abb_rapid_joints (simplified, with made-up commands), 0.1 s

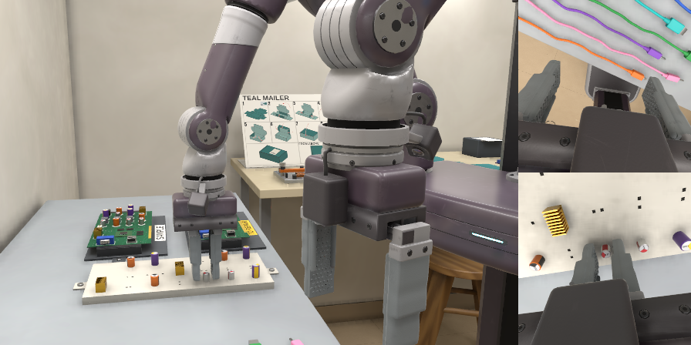R joints 7 24 29 104 0 23 100, 408 -234 19, 0 0 -100, -96 29 0, 19. L joints -6 15 20 102 0 43 6, 430 149 131, 0 0 -100, 0 -100 0, 94. Torso joints 655. Base. Camera 688 447 319, -47 -86 -19, -88 48 0
T_ROB_R: MoveAbsJ [7.3,23.8,29.2,104.0,-0.4,23.0,100.0], v10, fine, tool0;
T_ROB_R: g_MoveTo 18.8;
T_ROB_L: MoveAbsJ [-6.1,15.1,19.7,102.2,-0.1,43.0,6.2], v10, fine, tool0;
T_ROB_L: g_MoveTo 94.0;
Set_torso [655.2];
Set_base [0.0,0.0,0.0];

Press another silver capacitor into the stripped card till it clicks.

T_ROB_R: MoveAbsJ [7.4,23.9,29.6,104.1,-0.4,22.3,100.0], v30, fine, tool0;
T_ROB_L: MoveAbsJ [-6.1,15.1,19.7,102.2,-0.1,43.1,6.2], v10, fine, tool0;
Set_base [0.1,-0.1,0.0];
